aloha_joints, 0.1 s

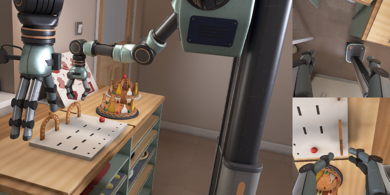R joints 29 23 59 20 -90 1, 551 -434 140, 0 0 -100, 98 -21 0, 36, tips 0 -27 145, 12 26 146, -12 26 147. L joints -33 137 127 -74 37 -47, 387 344 343, 0 0 -100, 0 -100 0, 126, tips 0 75 145, 12 -74 147, -12 -74 147. Torso joints 896. Base. Camera 144 881 573, 6 -96 -29, -99 -9 10
[-0.568, 2.385, 2.213, -1.287, 0.645, -0.820, 1.00, 0.000, 0.075, 0.145, 0.012, -0.074, 0.147, -0.012, -0.074, 0.147, 0.508, 0.397, 1.038, 0.342, -1.575, 0.010, 0.29, 0.000, -0.027, 0.145, 0.012, 0.026, 0.146, -0.012, 0.026, 0.147, 0.896, 0.000, 0.000, 0.000]

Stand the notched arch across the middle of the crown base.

[-0.568, 2.386, 2.213, -1.286, 0.645, -0.820, 1.00, 0.000, 0.075, 0.145, 0.012, -0.074, 0.147, -0.012, -0.074, 0.147, 0.513, 0.388, 0.999, 0.334, -1.543, 0.001, 0.21, 0.000, -0.022, 0.145, 0.012, 0.022, 0.146, -0.012, 0.021, 0.147, 0.896, 0.000, 0.000, 0.000]
